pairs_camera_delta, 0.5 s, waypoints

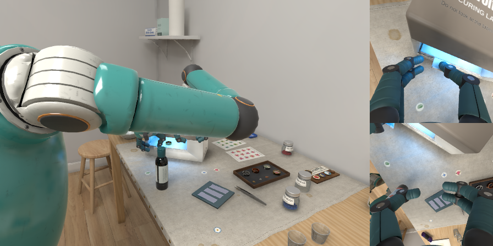R 24 67 828, -1 94 33, 96 -8 27, 39, tips 0 -29 130, 12 27 131, -12 27 131. L -129 92 945, 12 61 79, 98 -18 -2, 30, tips 0 24 146, 12 -23 147, -12 -23 147. Base. Camera 1226, 1 -94 -33

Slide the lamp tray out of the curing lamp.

R: position x=+0 y=+0 z=+0 grip=+1 thumb thumb_x=+0 thumb_y=+0 thumb_z=+0 index index_x=+0 index_y=+0 index_z=+0 middle middle_x=+0 middle_y=+0 middle_z=+0 | L: position x=-11 y=+14 z=-40 rotation rx=+0.1 ry=-0.4 rz=-0.2 grip=-1 thumb thumb_x=+0 thumb_y=+0 thumb_z=+0 index index_x=+0 index_y=+0 index_z=-1 middle middle_x=+0 middle_y=+0 middle_z=-1 | base forward=+0 left=+0 turn_left=+0.0
